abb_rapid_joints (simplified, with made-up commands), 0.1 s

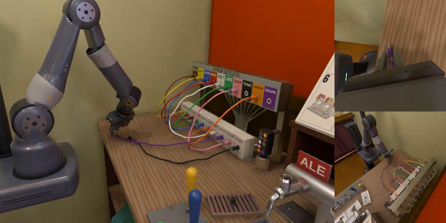R joints -11 36 111 48 54 -138, 349 194 913, -24 57 -79, 92 38 0, 20. Torso joints 518. Base. Camera 164 -813 1335, 38 86 -32, 91 -41 0
MoveAbsJ [-10.9,35.7,111.0,48.5,53.8,-138.4], v10, fine, tool0;
g_MoveTo 19.6;
Set_torso [517.8];
Set_base [0.0,0.0,0.0];

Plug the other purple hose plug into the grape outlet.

MoveAbsJ [-10.9,37.3,111.3,49.5,52.6,-140.2], v80, fine, tool0;
